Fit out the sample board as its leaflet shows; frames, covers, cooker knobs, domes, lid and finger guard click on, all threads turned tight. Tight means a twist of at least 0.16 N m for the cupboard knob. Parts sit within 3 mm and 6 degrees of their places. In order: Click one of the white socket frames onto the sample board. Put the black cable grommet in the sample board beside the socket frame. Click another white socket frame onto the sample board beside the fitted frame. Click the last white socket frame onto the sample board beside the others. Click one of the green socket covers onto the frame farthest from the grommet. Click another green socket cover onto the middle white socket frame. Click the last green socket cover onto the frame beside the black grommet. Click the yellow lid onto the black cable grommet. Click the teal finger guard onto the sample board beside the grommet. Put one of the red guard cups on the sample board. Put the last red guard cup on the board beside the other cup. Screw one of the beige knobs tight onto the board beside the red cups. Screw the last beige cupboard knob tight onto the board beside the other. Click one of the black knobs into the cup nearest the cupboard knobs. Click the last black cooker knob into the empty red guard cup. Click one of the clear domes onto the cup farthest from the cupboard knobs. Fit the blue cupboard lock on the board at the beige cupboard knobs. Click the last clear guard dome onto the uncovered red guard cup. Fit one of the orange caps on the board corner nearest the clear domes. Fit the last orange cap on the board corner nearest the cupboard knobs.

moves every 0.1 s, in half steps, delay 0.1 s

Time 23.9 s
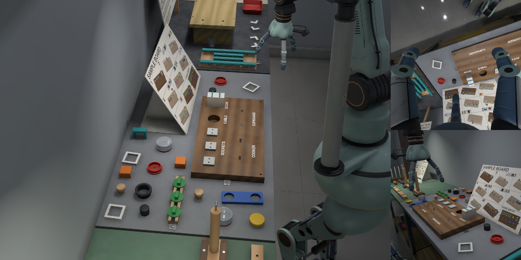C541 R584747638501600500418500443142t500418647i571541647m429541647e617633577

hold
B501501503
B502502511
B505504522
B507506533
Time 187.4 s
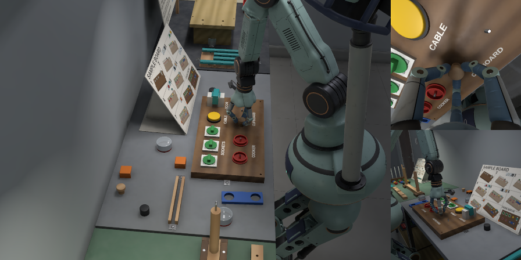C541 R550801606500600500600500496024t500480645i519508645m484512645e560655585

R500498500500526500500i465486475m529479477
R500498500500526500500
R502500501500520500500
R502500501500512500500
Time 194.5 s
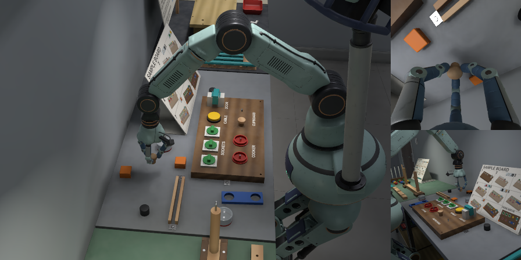C541 R468796552500600500407499462025t500478646i516509646m481510646e531672551

R595490587501456498500
R597490588501454498500
R598490589501454498500
R597490588501454498500
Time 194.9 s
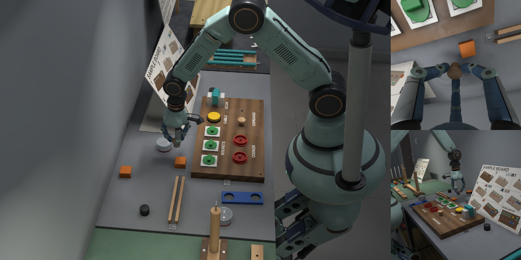C541 R489793571499600500425499434025t500478646i516509646m481510646e541661560

R595490589502454497500
R595490589502454497500
R597490588501456498500
R598490589501456498500
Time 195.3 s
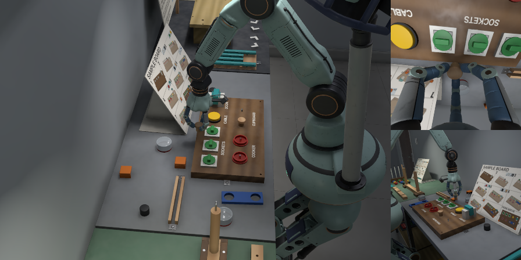C541 R510791590500600500452500413025t500478646i516509646m481510646e551655569

R598490589501458498500i490493495m512494494
R595492589501460498500
R597494591501462498500
R597496588501466498500
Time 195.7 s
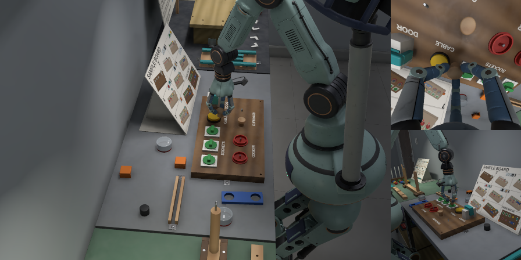C541 R529789607500600499477499403025t500478646i517509646m482510646e561651577

R587506581501472498500
R573518570502478497500
R545530544502486497500
R520534520501492498500
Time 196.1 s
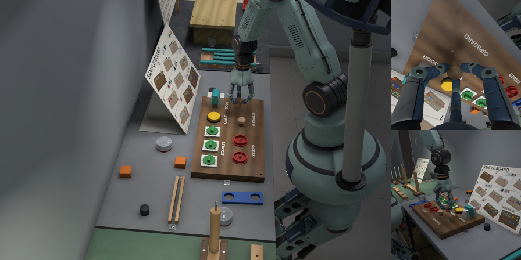C541 R548789624500600499501499400025t500478646i517509646m482511646e567652587

R505526506
R500514503
R499506502
hold
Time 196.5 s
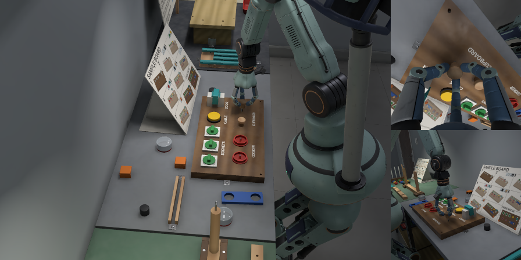C541 R553795628501600499506499400025t500478646i517509646m482511646e566655592

Ri488495495m511493495
hold
hold
R498502499502500501500
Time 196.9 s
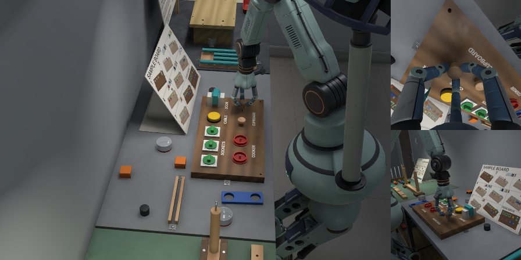C541 R553796628501600499506499400025t500478646i517509646m482510646e566655592

R500506497
R500508497
R500510500
R500512500
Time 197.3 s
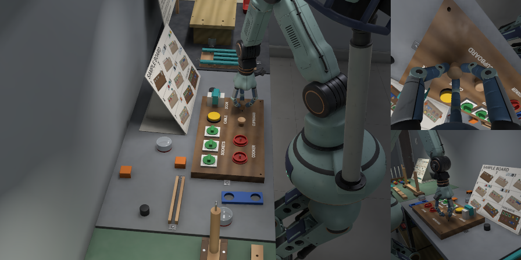C541 R553797628500600500506500400025t500478646i517509646m482510646e566656593

R500512500
R500512500
R500510500
R500512500
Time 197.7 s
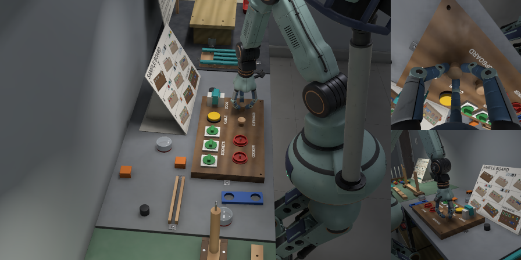C541 R553799628500600500506500400026t500478646i516509646m482510646e564657594

R500500500
hold
hold
Ri489493495m511494495
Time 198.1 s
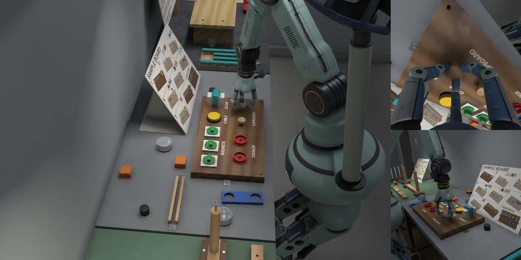C541 R553800628500600500506500400026t500478646i516509646m482510646e564658594

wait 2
R497500500500548500500
R497500500500598500500t500515493i483490490m518490490
R499500502500618500500t500520490i475487484m524486485
R499500502499620502500t500520490m524485485
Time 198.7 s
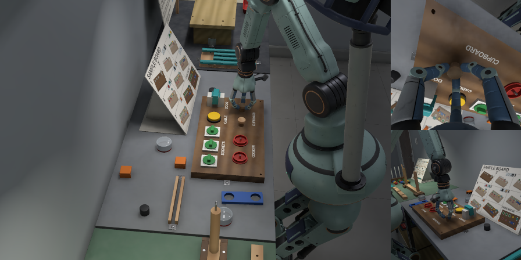C541 R552799628501600500471500404025t500478646i517509646m482511646e564658594

R499500502500620503500t500520490
R500500500500622500500i475486484
R500500500500620500500
R502500501500620500500
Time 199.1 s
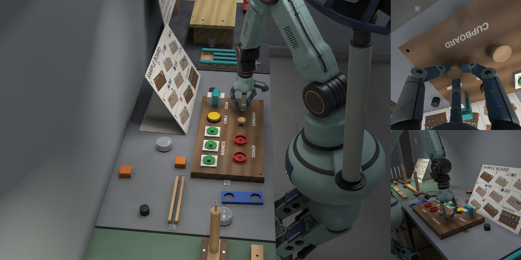C541 R552800628500600500412500453024t500479645i517509646m483511646e564658594

R502500501499620502500
R503500500499618502500
R503500500500620500500
R501500498500620500500i474487484m523483485
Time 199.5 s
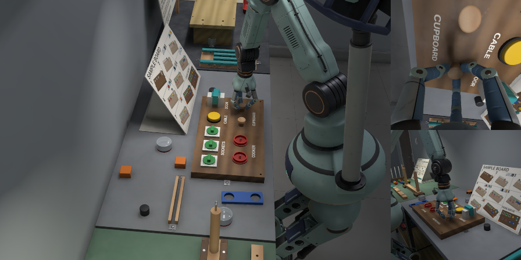C541 R552800629500600500413500550024t500479645i517509646m483512646e564658595

R501500498500620500500
R503500500499620502500
R502502497499620502500
R502502497500618500500
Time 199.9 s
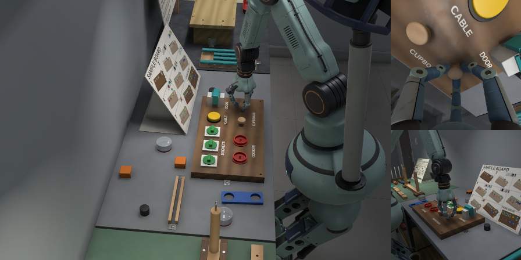C541 R552800629500600500474500597024t500479645i516509646m483511646e564658595

R502500497500620500500
R502500497499620502500
R501502496499620502500
R501502496497620500500
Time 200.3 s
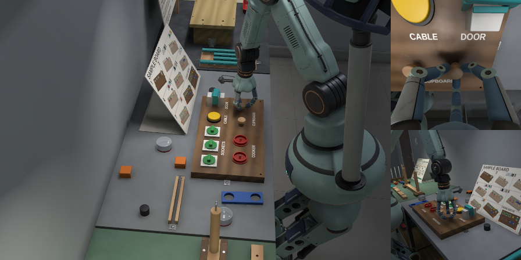C541 R552800629500600501568499574024t500479645i517509646m483511646e564658595

R501500496497618500500
R500500497500620500500
R498502496500622500500
R498502496499618502500
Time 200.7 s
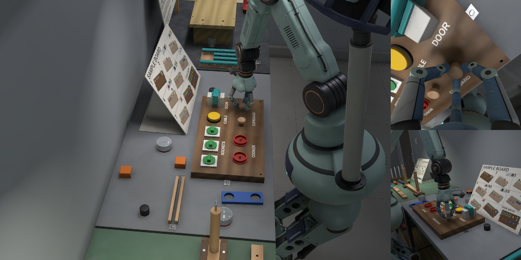C541 R552800629500600500600500504024t500479645i517509646m483511646e564658595

R500500497499618502500
R498500499500612500500t500519491i474487483m522482485
R497502498500570500500
hold
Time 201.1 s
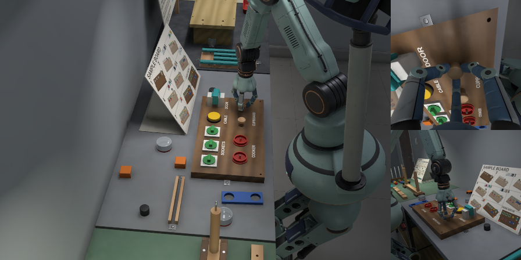C541 R553800629500600500558500419024t500479645i517509646m483511646e564658595

R498500499500504500500
hold
hold
R500500500500500500500
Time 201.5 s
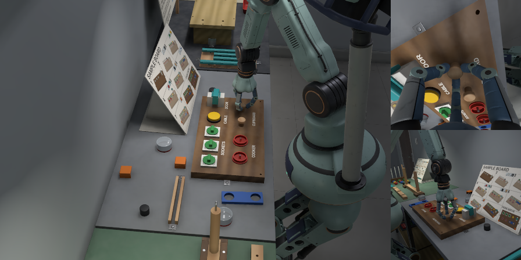C541 R553800628501600500548500412024t500479646i516509646m483510646e564658595

hold
hold
hold
R498500499500496500500t500517492i478489487m520486488
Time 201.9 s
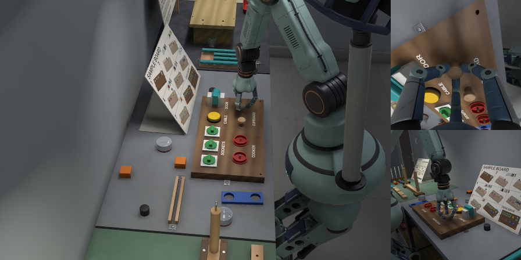C541 R553800628501600500548500412024t500479646i516509646m483510646e564658595

R497502500500494500500t500507497i490495495m509494496
Rt500499500i501500500m499500500
R497502500500488500500t500497500i502501500m498501500
R497502500500446500500t500496500i503502500m496502500
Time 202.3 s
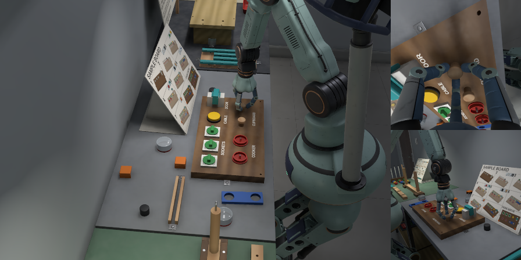C541 R552800629501600500551500414027t500477646i518510646m481511646e564658595

R498502499500404500500
R500500500500384500500t500499500
R500500500500382500500i501500500
R500500500500382500500t500501500
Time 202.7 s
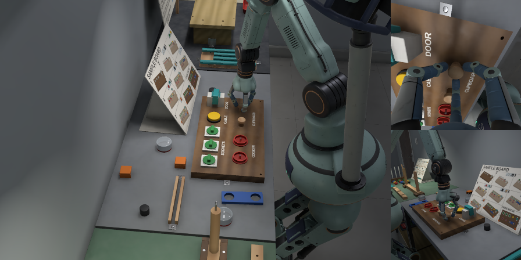C541 R552800628500600500590500457034t500474646i520512647m478513646e564658595

R500500500500380500500
R500500500500380500500
R500500500500382500500
R500500500500380500500
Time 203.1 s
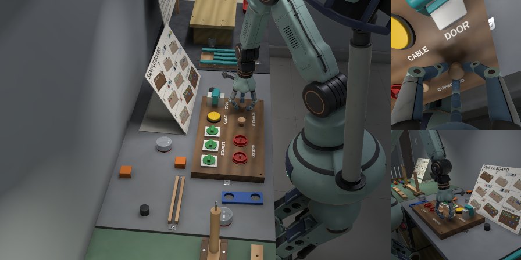C541 R552800628500600500585500553034t500475646i521512647m478513646e564658595

R500500500500382500500
R500500500500382500500
R500500500500382500500
R500500500501382498500t500499500i502501500m499501500
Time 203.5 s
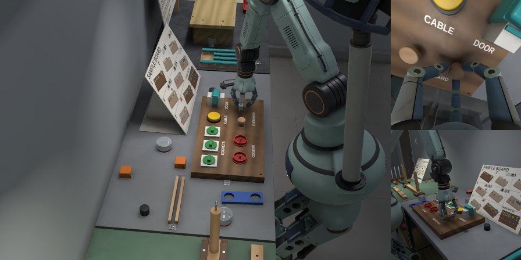C541 R552800628500600500511500599034t500475646i521512647m478513646e564658595

R500500500501382498500t500498501
R500500500500380500500i502501500
R500500500500380500500m499500500
R500500500500380500500i501501500
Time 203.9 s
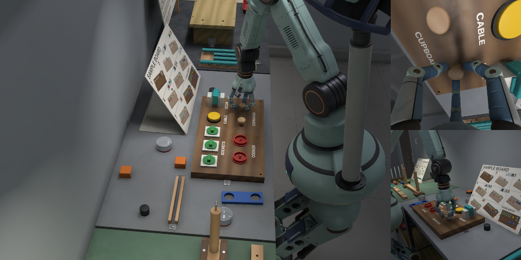C541 R552800628500600500430500571037t500473647i523513647m477514646e564658595

R500500500501380498500
R500500500501382498500
R500500500500380500500
R500500500500380500500
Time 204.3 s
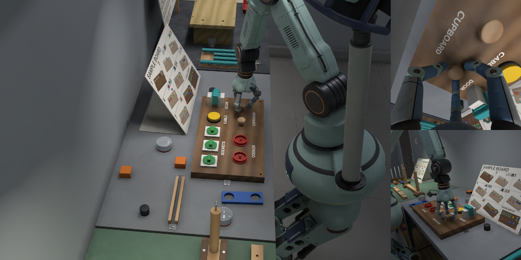C541 R552800628500600500401500490038t500473647i524514647m476513646e564658595

R500500500501382498500
R500500500501382498500
R500500500501382498500
R500500500501382498500
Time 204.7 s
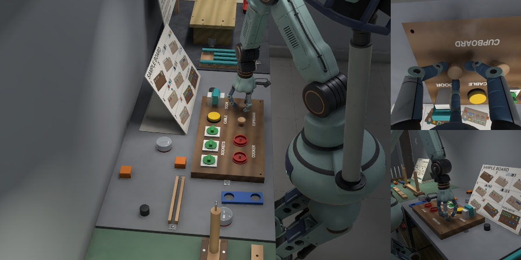C541 R552800628500600500437500422038t500473647i524514647m476513646e564658595

R500500500500388500500
R500500500500430500500
R500500500500474500500
hold
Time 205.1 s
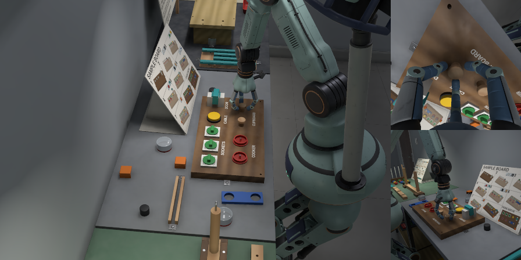C541 R552800629500600500506500400038t500473647i524514647m476513646e564658595

hold
Rt500505500i495497500m505498500
Ri491495500m509495500
Rt500505500i496497500m506497500
Rt500503500i495497500m504497500
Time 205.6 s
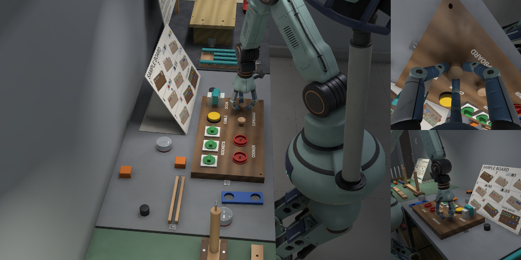C541 R552800628500600500507500400029t500477647i519511647m481511647e564658595

Rt500505498i494496497m505497497
Rt500513494i483490491m515491492
Rt500521489i475485483m524486484
Rt500522489i473485482m526485483
R500500500500508500500i474485483
R500498500500550500500
R500498500500594500500
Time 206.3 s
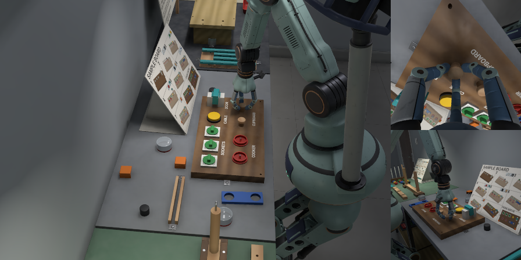C541 R552800628500600500505500400025t500479646i517510646m483510646e564658595

R500498500500614500500m524485484
R501498498499620502500
R501498498499622502500
R501498498500620500500
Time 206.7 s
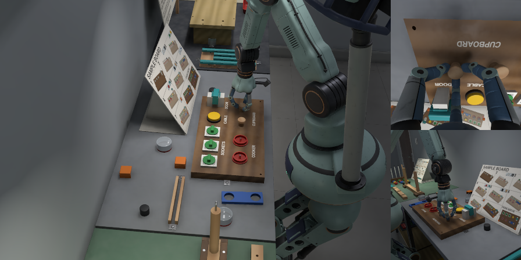C541 R552800629500600500433500426025t500479646i517510646m483510646e564658595

R501498498500620500500
R501498498499620502500
R501498498499620502500
R501498498499620502500
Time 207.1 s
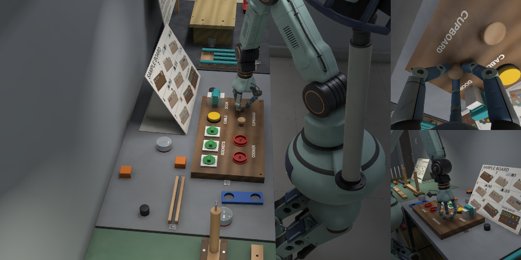C541 R552800629500600501400500495025t500479646i517511646m483510646e564658595

R501498498499620502500
R501498498499620502500
R501498498500620500500
R501498498500620500500
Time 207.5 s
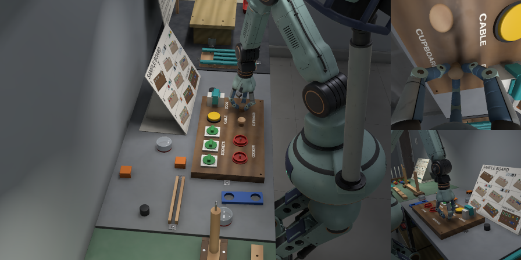C541 R552800629500600500443500582024t500479646i517511646m483510646e564658595

R500498497499618502500
R500498497499620502500
R501498498500620500500
R500498497500618500500
